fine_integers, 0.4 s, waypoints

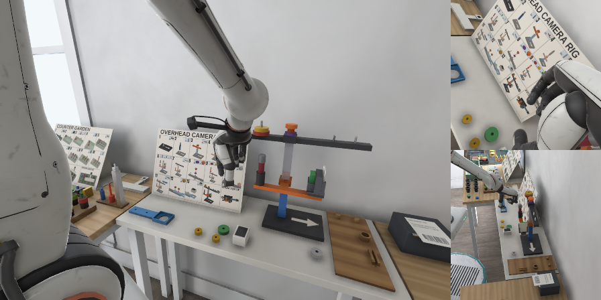R 503 160 196, 0 -1 -100, 63 78 0, 32, tips 22 29 160, 22 103 161, 9 62 105, -14 57 94, -30 56 84. Camera 74 -211 481, 72 62 -31, 65 -76 1
50310,16007,19612,10475,29600,-81,3235,2206,2904,15994,2228,10349,16090,894,6189,10517,-1400,5689,9363,-3030,5563,8423

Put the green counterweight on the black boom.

50353,15915,3097,10453,29512,-28,3223,2190,2905,16007,2260,10312,16044,896,6190,10528,-1405,5708,9313,-2998,5621,8392
